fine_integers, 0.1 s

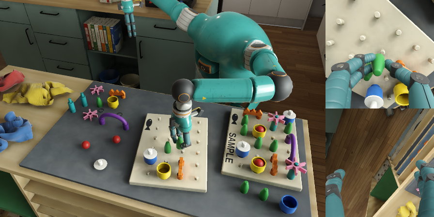R 364 -377 1057, 0 1 -100, 32 95 1, 126, tips 0 -75 146, 12 74 147, -12 74 147. L 566 326 936, -1 -3 -100, 16 99 -3, 15, tips 0 16 145, 12 -16 146, -12 -17 146. Base. Camera 985 839 1661, -42 -63 -65, -82 57 -2
36374,-37717,105711,-5080,-31000,-122,12610,0,-7489,14558,1152,7364,14674,-1152,7364,14674,56592,32552,93608,-2464,-31205,444,1522,0,1593,14514,1151,-1556,14627,-1152,-1721,14633,0,0,0

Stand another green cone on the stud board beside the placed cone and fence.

36363,-37717,105715,-5080,-31001,-122,12610,0,-7487,14559,1152,7360,14675,-1151,7360,14675,56537,32469,92731,-2461,-31223,450,49,0,-1206,13035,1152,656,13649,-1152,541,13701,0,-1,0
